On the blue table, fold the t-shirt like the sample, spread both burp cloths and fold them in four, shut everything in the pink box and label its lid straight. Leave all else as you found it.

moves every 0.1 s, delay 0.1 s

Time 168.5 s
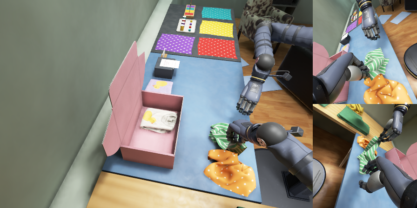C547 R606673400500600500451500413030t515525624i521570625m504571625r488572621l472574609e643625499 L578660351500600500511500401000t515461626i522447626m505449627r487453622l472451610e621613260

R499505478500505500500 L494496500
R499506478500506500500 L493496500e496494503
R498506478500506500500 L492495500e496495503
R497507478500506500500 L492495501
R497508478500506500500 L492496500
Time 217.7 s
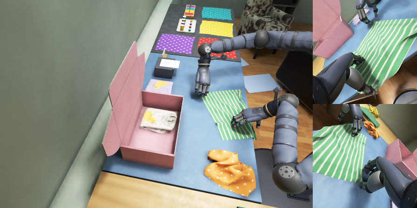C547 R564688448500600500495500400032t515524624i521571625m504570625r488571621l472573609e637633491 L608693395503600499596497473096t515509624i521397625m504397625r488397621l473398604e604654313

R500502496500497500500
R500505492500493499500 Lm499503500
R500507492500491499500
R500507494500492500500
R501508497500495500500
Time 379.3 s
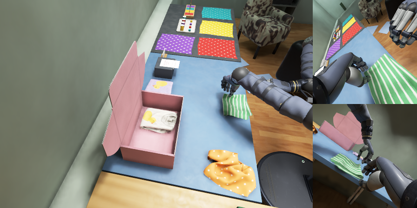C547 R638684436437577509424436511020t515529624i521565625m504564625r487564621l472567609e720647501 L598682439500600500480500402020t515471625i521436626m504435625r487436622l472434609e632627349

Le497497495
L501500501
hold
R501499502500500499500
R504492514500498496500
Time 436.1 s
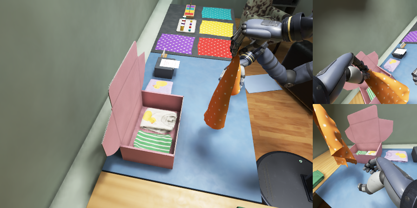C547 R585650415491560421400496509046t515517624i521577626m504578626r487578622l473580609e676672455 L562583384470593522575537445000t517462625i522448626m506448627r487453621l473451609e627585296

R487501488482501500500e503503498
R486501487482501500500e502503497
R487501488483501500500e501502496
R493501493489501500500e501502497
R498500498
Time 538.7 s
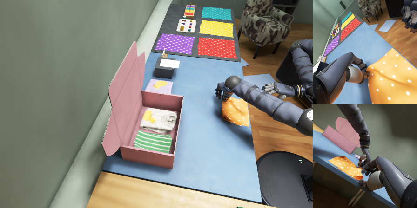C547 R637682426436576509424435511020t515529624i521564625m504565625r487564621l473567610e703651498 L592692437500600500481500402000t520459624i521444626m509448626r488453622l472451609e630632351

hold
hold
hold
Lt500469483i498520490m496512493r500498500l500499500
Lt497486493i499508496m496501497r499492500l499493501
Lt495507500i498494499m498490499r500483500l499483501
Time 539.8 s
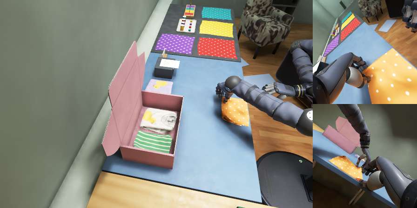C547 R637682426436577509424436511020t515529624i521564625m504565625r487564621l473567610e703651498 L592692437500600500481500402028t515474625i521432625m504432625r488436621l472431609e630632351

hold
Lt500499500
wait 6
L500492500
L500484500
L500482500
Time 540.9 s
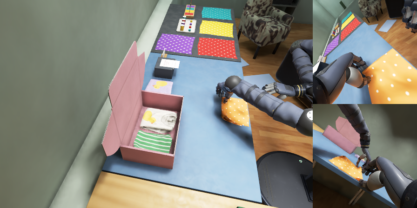C547 R637682426436577509424436511020t515529624i521564625m504565625r487564621l473567610e703651498 L592691437500600500481500402026t515474624i521433625m504433625r487433622l472430609e629632351

L500485500
L502488499
L504489498
L509490497e493493489
L513491496
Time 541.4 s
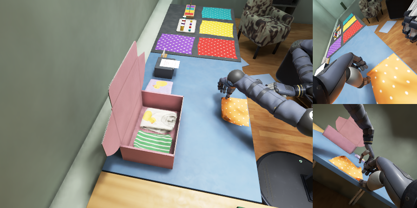C547 R637682426436576509424436511020t515529624i521564625m504565625r487564621l473567610e703651498 L593683437500600500481500402026t515474624i521433625m504433625r487433622l472430609e627629348

L517493496
L518495495
L512497497
L504499499500500499500
hold
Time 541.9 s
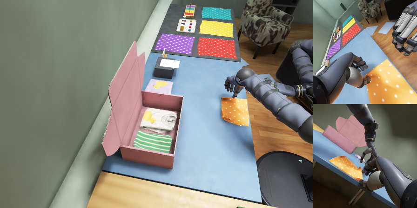C547 R637682426436576509424436511020t515529624i521564625m504565625r487564621l473567610e703651498 L601679435500600500481500402026t515474624i521433625m504433625r487433622l472430609e624627340

hold
hold
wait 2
L500499501
hold
hold
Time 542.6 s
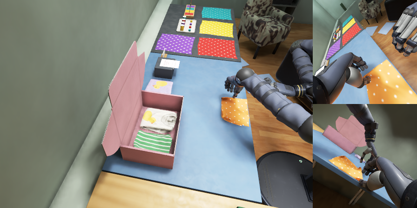C547 R637682426436576509424436511020t515529624i521564625m504565625r487564621l473567610e703651498 L601680435501600500481500402026t515474624i521433625m504433625r487433622l472430609e624627340

hold
R496498504500500498500t500491500i500509500m500509500r500509500l500509500 L497496488500497500500
R493496508499500495500t500483500i500517500m500515500r500515500l500515500 L494492476500494500500
R491495508499500494500t500476500i500524500m500521500r500522500l499523499 L492491471500494501500
R489495507500500494500t500479500i500520500m500519500r501516501l500519497e494485507 L493492472500494500500
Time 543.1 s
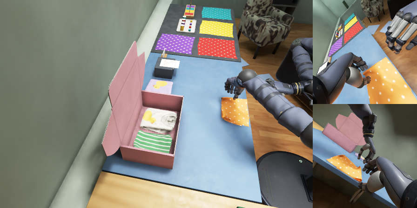C547 R635681428440579508421439512044t515518624i521577625m504576626r487576622l473579610e703649499 L599677429500600500486500401026t515474624i521433625m504433625r487433622l472430609e623626334

R488496508500500493500m500514500r500514500l500511497 L493493473500494500500
R488497506499500493500 L492494473500494500500e496492473
R487497505499500493500 L492496472500494500500
R485498504499501492500 L492498471500494500500
R483499503498501490500 L492499470499494500500
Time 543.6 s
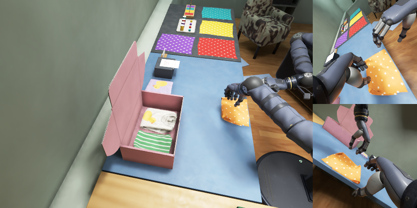C547 R629680431451587507414450512078t515500624i521593625m504593626r487593622l473592608e700642501 L595674414499600500498500400026t515474624i521433625m504433625r487433622l472430609e621623318

R481499501498501489500 L490500469499494500500
R479499500498502488500 L490500469500494499500
R478499499498502487500 L490500468500494499500
R477500499498502487500 L491500470500494500500e505497474
R477500499498502488500 L492500473500495500500e505495477
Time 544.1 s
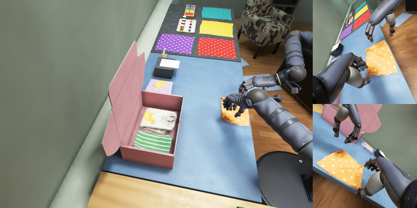C547 R618680431472596505406471517078t515500624i521593625m504593626r487594622l473592608e690638499 L590674397500600500509500400026t515474624i521433625m504433625r487433622l472430609e622623302

R477502499498502488500 L494500479500496500500
R477504498497502487500e478493490 L496500484500496500500
R477511498497502487500e478496488 L497501489
R478516498497503488500 L498501492
R487512498498502493500 L499501496
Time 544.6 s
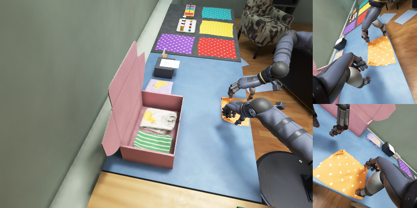C547 R607684430496600501402496521078t515500624i521593625m504593626r487594622l473592608e679635494 L587674387500600500516500401026t515474624i521433625m504433625r487433622l472430609e625622293

R496504499
hold
hold
hold
hold
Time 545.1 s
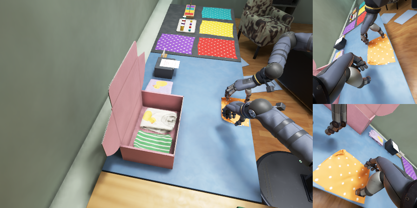C547 R605686430500600500403500522078t515500624i521593625m504593626r487594622l473592608e676636491 L587674387500600500516500401026t515474624i521433625m504433625r487433622l472430609e625622293

R500504500
R500507501
R500509501
R500508500501500499500
R500508499
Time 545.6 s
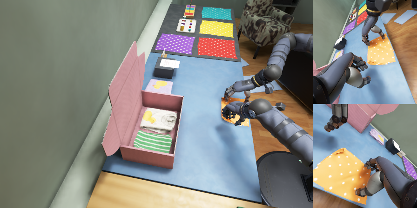C547 R604689430500600500403500523078t515500624i521593625m504593626r487594622l473592608e676637491 L587674387500600500516500401026t515474624i521433625m504433625r487433622l472430609e625622293

R500508500
hold
hold
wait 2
R500501499
hold
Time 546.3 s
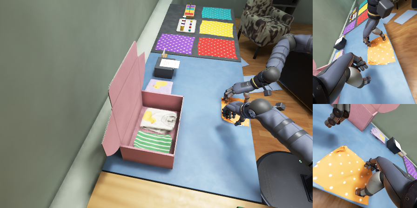C547 R604691430500600501403500522078t515500624i521593625m504593626r487594622l473592608e676639490 L587674387500600500516500401026t515474624i521433625m504433625r487433622l472430609e625622293

R500502500
hold
hold
R500501500
hold
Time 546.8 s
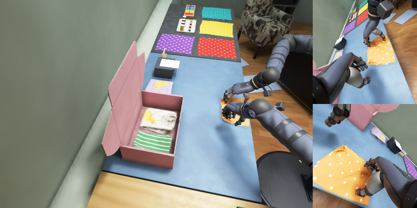C547 R604692430500600501403500522078t515500624i521593625m504593626r487594622l473592608e676639490 L587674387500600500516500401026t515474624i521433625m504433625r487433622l472430609e625622293

R501501500
hold
R500501500
hold
hold
hold
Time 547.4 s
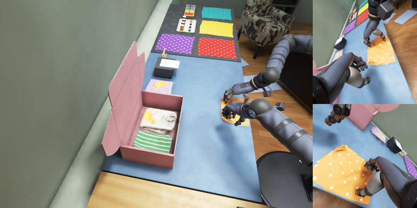C547 R604693430500600501403500522078t515500624i521593625m504593626r487594622l473592608e676639490 L587674387500600500516500401026t515474624i521433625m504433625r487433622l472430609e625622293

hold
R500501500
R500502500
Rr501500500
hold
R500502500
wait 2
R501502502m500501500
R501502504499499500500 L500500500
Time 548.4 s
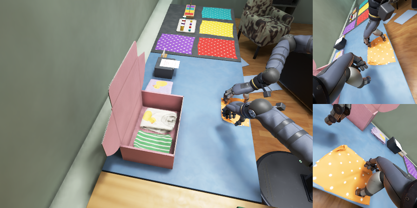C547 R604693430500600501403500522078t515500624i521593625m504593625r488594622l473592608e676639490 L587674387500600500516500401026t515474624i521433625m504433625r487433622l472430609e625622293

R502502506
R502502507499499499500
R501502507500498499500
R501502507m499500500
R502502507499499499500t499501500
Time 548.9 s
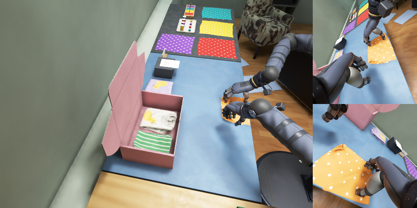C547 R605693433500600500402500520078t515500624i521593625m505594625r488594622l473592608e679639492 L587674387500600500516500401026t515474624i521433625m504433625r487433622l472430609e625622292

R502502507499499499500
hold
Rr499500500
R500502501
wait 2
R501493502m499499501
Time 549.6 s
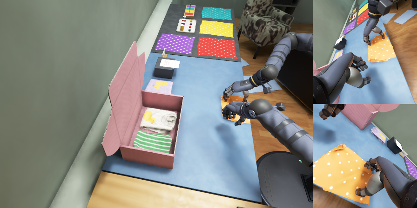C547 R605693435500600500402500519078t515501624i521593625m504594625r487594622l473592608e680638494 L587674387500600500516500401026t515474624i521433625m504433625r487433622l472430609e625622292

R502485502r501500500
R502479501t500499500
R502480500m501500500
R501487500
hold
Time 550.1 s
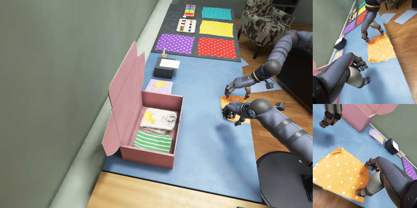C547 R606686435500600499402500519078t515500624i521593625m503593626r488594622l473593608e681635495 L587674387500600500516500401026t515474624i521433625m504433625r487433622l472430609e625622293

hold
hold
R506494514501495503500t500509500i500491500m500492499r500492500l500491501e516490513 L503500506500502500500t500502500i500498500m500498500r500498500l500498500
R512487529501489506500t500512500i500487500m500489499r500488500l500489501 L505501512500503500500
R514485535500487507500t500512500i500489500m500488500r500488500l500494501 L507501516499504500500r500498500
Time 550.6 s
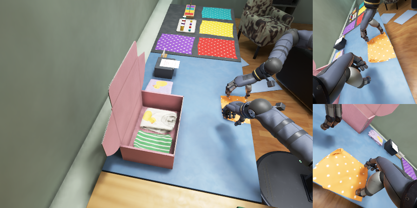C547 R607684437499600500401499516074t515502624i521591625m504591625r488592622l473591609e683633497 L587675387500600500515500401027t515474624i521432625m504432625r487432622l472430609e625622293

R514488533500487507500t500504500m500495500r500495500l500498500 L508501516499504500500
R513490530500487507500t500503500m500497500r500497500l500499500 L507501516500504500500
R512492528500486507500t500503500i500497500 L506501516501504500500
R512495526499486507500t501514498i500492499m500496499 L507501517500504500500
R512499525498487506500t500503500i500498500m500499500 L507502519500504500500
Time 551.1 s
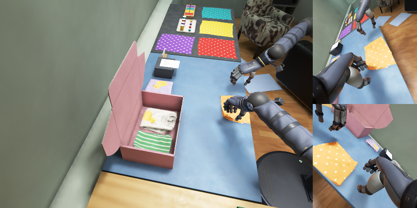C547 R613677455486599499401486491051t515513624i521579625m504580625r488580622l473582609e706624509 L591675396500600500507500400030t515476624i521431625m504431625r487430622l472428609e623623300

R512501525498487506500t500497500i500503500 L508502520500504500500
R511500524497487506500t500494501 L508502520500504500500
R510499521497488506500 L507502519500503500500
R509500519498489505500t500499500 L507502518500503500500e498500517
R509501518498489504500 L507502518500503500500e498498517
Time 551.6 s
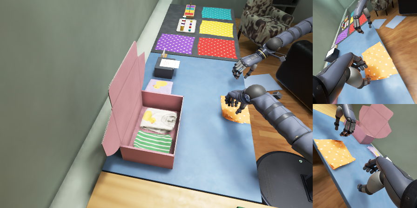C547 R619677467475596490409474468049t515515624i521579625m504579625r488580622l473582609e723617512 L595676407500600499500499400030t515476624i521431625m504431625r487430622l472428609e622625310

R507500516498490505500 L506501518501503500500
R506500514498490505500 L506502517501503500500
R507501514498489505500 L507503519500503500500
R506500514497487505500 L508503523500504500500
R505499513497487506500 L509504526500504500500
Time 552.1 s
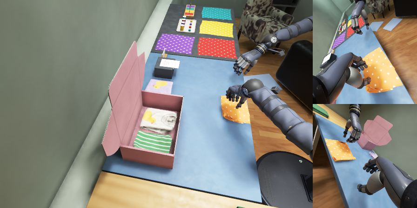C547 R623677476470594481419465453050t515514624i521579625m504579625r488580622l473582609e729614512 L598677417500600500494500400030t515476624i521431625m504431625r487430622l472428609e621625319

R503499510497489506500 L510505527500504500500
R502501507498492504500 L510507528500505501500
R502502505498494503500 L510508529500505501500e505501531
R501502505498495503500 L511510530500504500500
R501503504498495502500 L511511531500504500500
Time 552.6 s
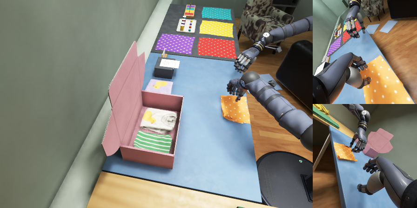C547 R625677481466590471432456441050t515514624i521579625m504579625r488580622l473582609e728616512 L604681432500600499485499401030t515476624i521431625m504431625r487430622l472428609e623627335

R500503502499496501500 L508509522501503500500
L503504509
hold
hold
hold
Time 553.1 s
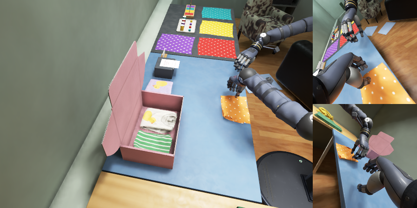C547 R625678482466588468437453438050t515514624i521579625m504579625r488580622l473582609e727618512 L607684441500600500481500402030t515476624i521431625m504431625r487430622l472428609e626629344

hold
L499503502499501500500t500504500i500496500m500497500r500496500l500497500
L499506502499502500500
L499507503499502500500m500497500
L499507503499502501500
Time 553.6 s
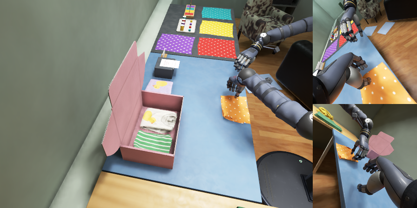C547 R625678482466588468436453438050t515514624i521579625m504579625r488580622l473582609e727617512 L607686442500600499480499402035t515478624i521428625m504428625r487427622l472426609e627630346

L500508502500502501500
L499508500500502500500
L499508500
L500508500
L501508500
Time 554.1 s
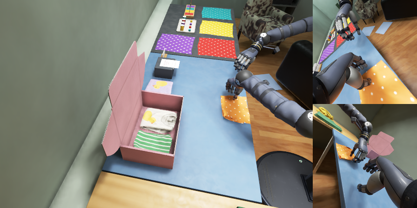C547 R625678482466588468436453438050t515514624i521579625m504579625r488580622l473582609e727617512 L606690443500600498477498403037t515479624i521427625m504427625r487426622l472425609e629632349

L500507500
hold
L500501500
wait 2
L500500499t500494500i500505500m500505500r500506500l500505500
L499500498
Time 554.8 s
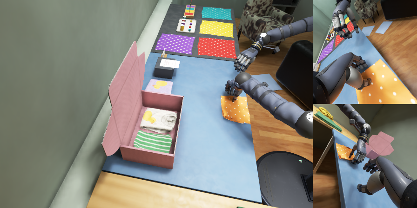C547 R625678482466588468436453439050t515514624i521579625m504579625r488580622l473582609e727617512 L606693443500600498477498403037t515479624i521427625m504427625r487426622l472425609e629634349

L499500497i500505500m500505500r500506500l500505500
Lt500495500i500505500m500505500r500506500l500505500
L500500498t500496500i500505500m500505500r500506500l500505500
Lt500496500i500505500m500505500r500506500l501505500
L500500498t500495500i500505500m500505500r500506500l501505500
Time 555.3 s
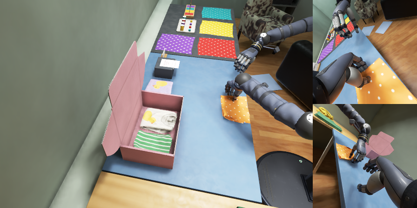C547 R625678482466588468436453439050t515514624i521579625m504579625r488580622l473582609e727617512 L606693442500600498477498403022t515472625i521435625m504435625r487436622l472433609e629634348

L500500498t500495500i500505500m500505500r500506500l500505500
L499500498t500495500i500506500m500505500r500506499l500505500
L499500498t500495500i500506500m500505500r500506499l500505500
L499500498t500494500i500506500m500506500r500506500l500505500
L500500498t500494500i500507500m500506500r500505500l500505500
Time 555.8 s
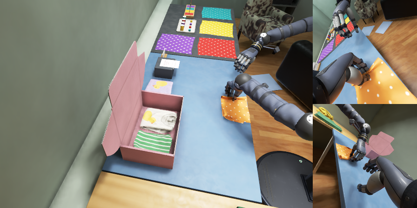C547 R625678482466588468436453439050t515514624i521579625m504579625r488580622l473582609e727617512 L606693441500600498477498403009t515466625i521443626m504442626r487445621l472441609e629634347

L500501497t500493499i500507499m500507499r500505500l500505500
Lt500492499i500508498m500507499r500504500l500505500
Lt500493499i499506498m500505499l500505500
L499501499t502481494i498512496m500506497
Lt504466484i497520491m501510494
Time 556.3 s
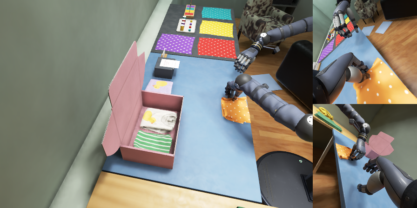C547 R625678482466588468436453439050t515514624i521579625m504579625r488580622l473582609e727617512 L606693440500600498477498403001t515464626i522447626m504448627r487452622l472449609e628634347

Lt506456476i497525488m501513493
hold
Lm502513493
Lt506456476
hold
L500500500
L500495499
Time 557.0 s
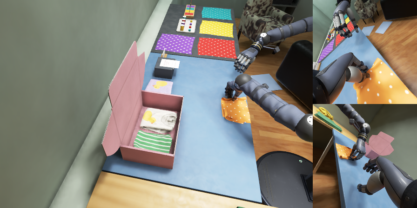C547 R625678482466588468436453439050t515514624i521579625m504579625r488580622l473582609e727617512 L605693440500600498477498403000t515462626i522448626m501449626r487453622l472451609e628634346

L500490498
L500486498m504513493e495489495
L500485498500499500500e495488496
L499485498
L500486498
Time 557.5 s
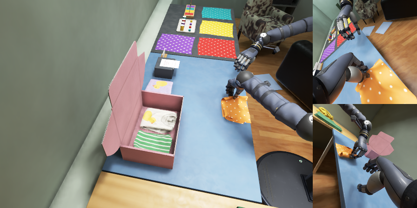C547 R625678482466588468436453438050t515514624i521579625m504579625r488580622l473582609e727617512 L605687439500600498477498403000t515462626i522447626m501449626r487453622l472451609e626630345

R500500500 L500486498
L500487498
L500492498
hold
hold
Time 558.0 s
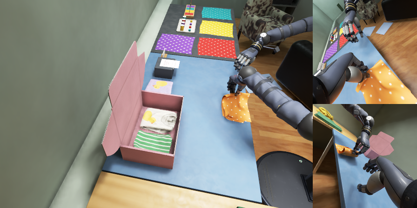C547 R625678482466588468436453439050t515514624i521579625m504579625r488580622l473582609e727617512 L605681438500600498478498403000t515462626i522447626m501449626r487453622l472451609e625627343

hold
hold
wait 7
L499487495500499501500
L497474490
L496469487501499500500
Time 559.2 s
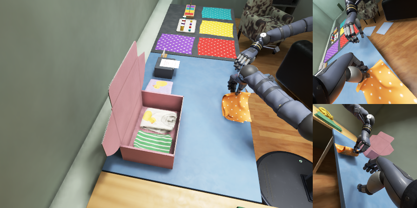C547 R625678482466588468436453439050t515514624i521579625m504579625r488580622l473582609e727617512 L605677437499600498478498402000t515462626i522447626m501449626r487453622l472451609e625626341

L497472485501498499500
L496473485
L496473484500498500500e495485482
L496473483500494500500e495482478
L496473481500490500500e495481477
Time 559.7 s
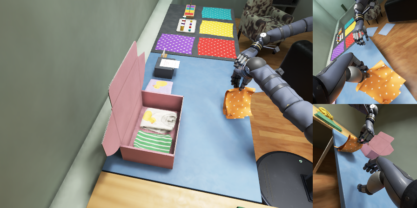C547 R625678482466588468436453439050t515514624i521579625m504579625r488580622l473582609e727617512 L603662429499600500482499402000t515462626i522447626m501449626r487453622l472451609e621619332

L497473478500487500500
L498474476500486500500
L499479477500486499500
L499485479500486499500
L500492480499485499500
